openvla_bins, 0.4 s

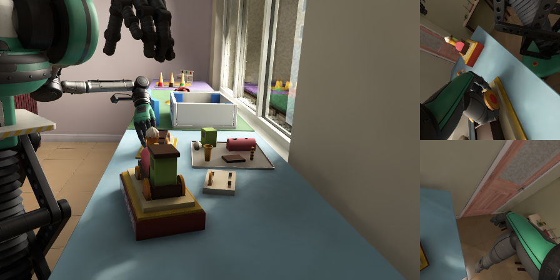R -101 -124 443, -5 96 27, 78 20 -59, 96, tips 15 -12 123, 21 106 124, 4 106 125, -13 107 122, -28 104 102. L -234 9 1188, 19 95 25, -8 -24 97, 32, tips 12 -15 124, 15 -77 126, 6 -45 63, -10 -43 55, -22 -42 51. Base. Camera 1198, 5 -96 -27

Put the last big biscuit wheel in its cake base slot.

128 128 128 128 128 128 255 128 128 128 128 128 128 128 128 128 128 128 128 128 128 128 128 127 128 126 128 129 90 127 137 129 127 119 129 128 128 128 128 128 128 128 128 128 128 128 128
